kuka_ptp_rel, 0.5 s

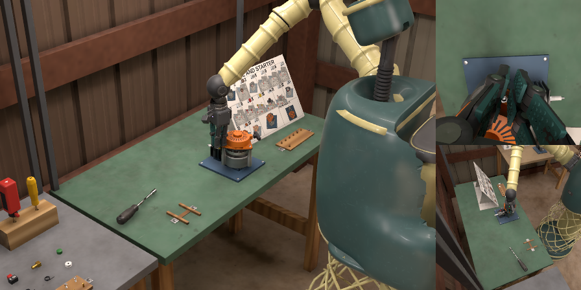R joints 127 22 34 109 -61 -47 -11, 700 -111 136, -1 -1 -100, 93 -36 -1, 9. Torso joints 707. Base. Camera -509 1472 1279, 53 -69 -50, -79 -61 0

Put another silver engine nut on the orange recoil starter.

PTP_REL {A1 0.09, A2 0.05, A3 -0.01, A4 0.01, A5 0.07, A6 0.00, A7 -0.13}
GRIP(24.6)
